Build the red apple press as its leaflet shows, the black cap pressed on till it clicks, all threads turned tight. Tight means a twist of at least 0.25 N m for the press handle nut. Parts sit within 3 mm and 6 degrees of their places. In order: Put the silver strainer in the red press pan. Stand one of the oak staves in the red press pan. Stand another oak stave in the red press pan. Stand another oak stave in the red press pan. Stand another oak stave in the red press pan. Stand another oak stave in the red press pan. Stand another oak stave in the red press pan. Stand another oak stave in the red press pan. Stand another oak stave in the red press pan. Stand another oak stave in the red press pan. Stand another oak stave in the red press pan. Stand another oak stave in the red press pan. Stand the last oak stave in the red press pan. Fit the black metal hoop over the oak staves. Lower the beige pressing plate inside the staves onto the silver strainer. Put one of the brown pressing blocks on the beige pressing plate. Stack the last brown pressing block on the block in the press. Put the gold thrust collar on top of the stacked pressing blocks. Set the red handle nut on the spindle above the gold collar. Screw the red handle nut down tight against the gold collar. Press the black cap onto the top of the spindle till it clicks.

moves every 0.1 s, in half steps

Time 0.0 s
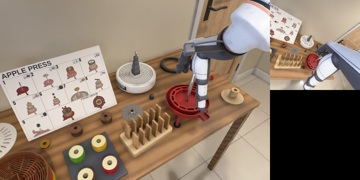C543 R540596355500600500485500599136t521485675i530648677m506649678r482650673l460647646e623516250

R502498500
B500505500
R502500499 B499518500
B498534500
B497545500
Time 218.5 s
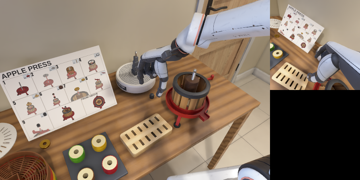C543 R511626386490599486439505579049t521518677i521614678m509562605r486558594l470556584e573516284

R424526475502524500500t500509491i501488484
R435522480502522500500t501510484i502489480
R441520481502520500500t501506486i501497491
R447516483501516502500t501503491i501498494
R450516484500514502500t501507493i501495497
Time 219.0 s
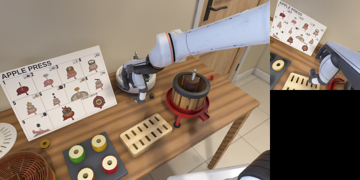C543 R494632380488599489455505589030t523530659i523601658m509562605r486558594l470556584e572516286

R454516486500514500500t500503495i500499497
R456514487500516500500t502501497
R454514485500516502500t501498499
R452516484501516502500t500499500
R446520485500518500500
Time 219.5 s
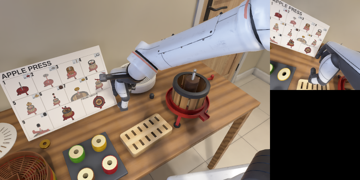C543 R480637376487599490469505595028t524532655i523601656m509562605r486558594l470556584e567516291

R438522483500520500500
R431524481500522500500
R416530475500526500500
R402536472498532500500
R397540468498534501500
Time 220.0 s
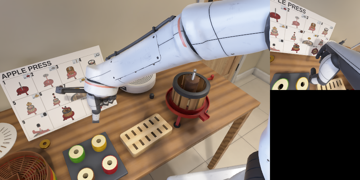C543 R457646370486599492494507600028t523532655i523601656m509562605r486558594l470556584e549520299

R395540468500534502500
R393540467500532502500
R393540467498532501500
R395542468498534501500
R395544468498532501500
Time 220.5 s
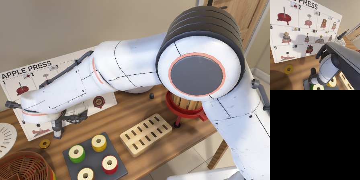C543 R427658361484599496526509596028t523532655i523601656m509562605r486558594l470556584e520535303

R399544469498530501500
R408540473498528501500
R425536477499524504500
R441532481499520504500
R466524489500512502500
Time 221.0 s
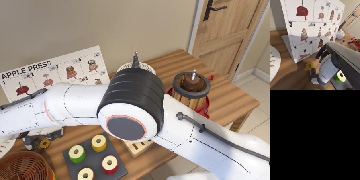C543 R406669354484599498548510587028t523532655i523601656m509562605r486558594l470556584e498559303

R484516496500504502500
R496510501
R502508500
R504504501500500502500
hold
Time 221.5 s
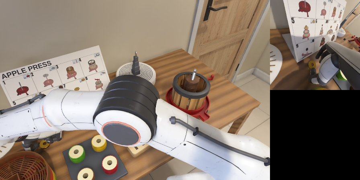C543 R404672354483598498549510586028t523532655i523601656m509562605r486558594l470556584e496563303

hold
hold
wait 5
R502512500
R500526500
R500532500498500500500
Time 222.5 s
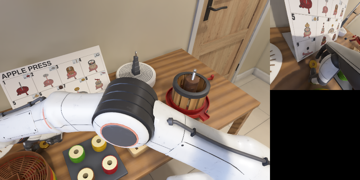C543 R404676354483598498549510586028t523532655i523601656m509562605r486558594l470556584e495565303

R502524499
R504512499
R502502499
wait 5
R502500500i500499501
hold
hold
hold
hold
Rt501508500i501495500
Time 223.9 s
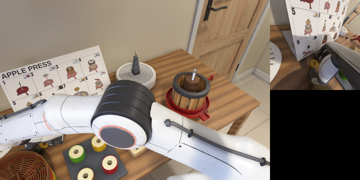C543 R404678355483599498549511586027t523532655i523600657m509562605r486558594l470556584e494566304

hold
Ri501495500
Rt499498499i500495500
R502498499t500499499i500498499
Rt500504498i500495498m500500497r500500497l500500498
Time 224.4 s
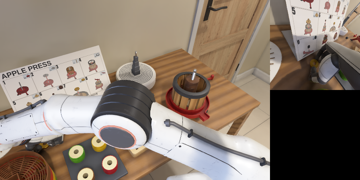C543 R404679354483599497549511586020t524537655i524594656m509562605r486558594l470556584e494566304

Rt501511497i501492497m500500495r500500496l501500496
Rt501511496i502491496r500500496
R502500500t502513496i502489496m500500495r500500496l501501496
Rm500500496r500500496l501501496
Rm500500496r500500496
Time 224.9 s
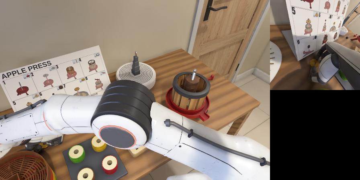C543 R404679354483598497549511586018t524538655i525593656m509562597r486557588l470557578e494566304

Rm500500496r500501496l500501497
R502502499m501500496r499501496l500501497
Rm501500496r499501496l500501497
R502500499m500501496r499501496l500501497
hold
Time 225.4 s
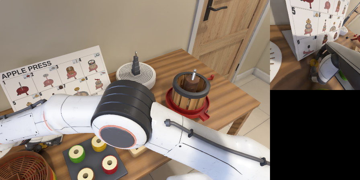C543 R404679354483598497549511586018t524538655i525593656m509562591r486558581l470558573e494566304

hold
R502494499m500501499r500502499l500501500
R504484501
R514470503502498500500
R531460508502496500500
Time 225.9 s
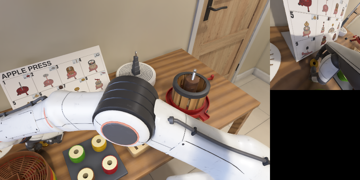C543 R406675355483598498548510587019t524538655i525593656m509564589r486560580l469560573e496564303

R560450517500492500500
R585444523500490500500
R600442527500488500500
R608444529500488498500
R610446531500488498500
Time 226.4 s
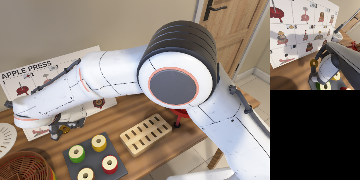C543 R431660362482598496538511592019t524538655i525593656m509564589r486560580l469560573e514540304

R612444532500488498500
R614446530500488498500
R612448530500488498500
R614448530500488498500
R610450531499488498500
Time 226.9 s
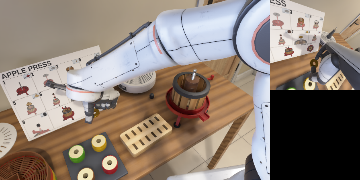C543 R461646371483598494526511596019t524538655i525593656m509564589r486560580l469560573e542523301

R610452531501488496500
R612450532501486496500
R610450529500488498500
R614450530500488498500
R614452530500488498500
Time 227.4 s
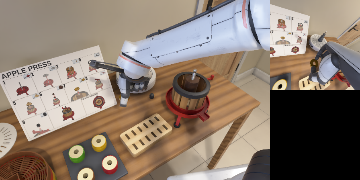C543 R492633380484598492514510599019t524538655i525593656m509564589r486560580l469560573e566516291

R612454532500488498500
R610454531500488498500
R612452530500488498500
R610454529500488498500
R606456530500488498500
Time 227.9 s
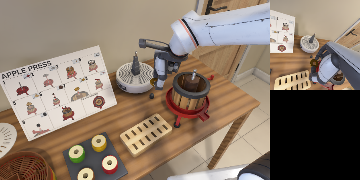C543 R522621388485598490502510599019t524538655i525593656m509564589r486560580l469560573e577516275

R602460529500488498500
R602462529500488498500
R604462530500488498500
R604466528500488498500
R599472527500488498500
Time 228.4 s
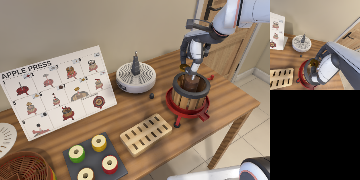C543 R551611396486598489491510599019t524538655i525593656m509564589r486560580l469560573e573517271

R577482521499490498500
R550494514
R521506505500498498500
R506512500
R502510500
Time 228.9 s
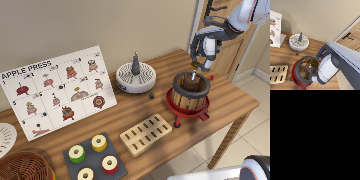C543 R560611399487598488487510599019t524538655i525593656m509564589r486560580l469560573e572516275

R500506500500500498500
hold
hold
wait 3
R500500498
hold
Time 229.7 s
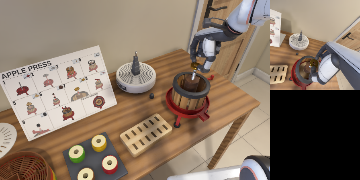C543 R560612399487599488487510599019t524538655i525593656m509564589r486560580l469560573e572516275

hold
R500498500
hold
R500500500
R502510500
R504518501
R504520501
